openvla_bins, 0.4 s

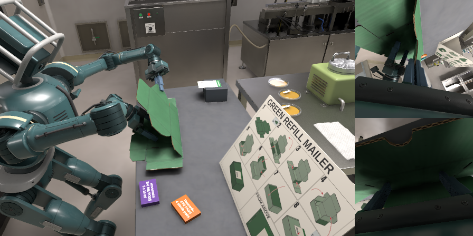R -96 51 1080, 75 52 40, -7 -55 83, 110. L -77 -131 1148, 20 92 -34, 77 -36 -53, 2. Base. Camera 648, -5 -83 -55

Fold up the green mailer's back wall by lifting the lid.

128 128 128 128 128 128 255 174 113 122 124 43 183 0 128 128 128
